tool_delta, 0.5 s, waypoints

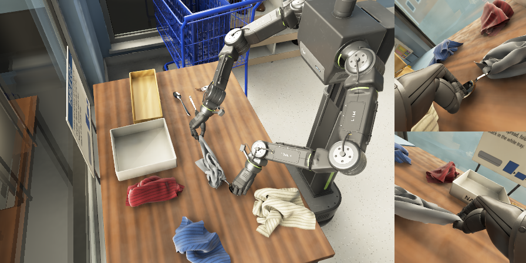R -25 1056 925, 9 95 -31, -94 -2 -33, 0, tips 13 33 105, 18 43 106, 3 39 106, -11 38 102, -23 40 92. L 117 1093 684, -13 99 -1, 64 9 76, 0, tips 17 -37 68, 15 -38 104, 5 -36 62, -9 -34 55, -19 -33 50. Base. Camera 1906, -2 74 68, 100 3 0

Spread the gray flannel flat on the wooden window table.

R493502496500502500500t505537478i497479489m501489493r500500500l500500500 L499502506499499500500t500500500i499492502m500500500r500500500l501500501 B500500500
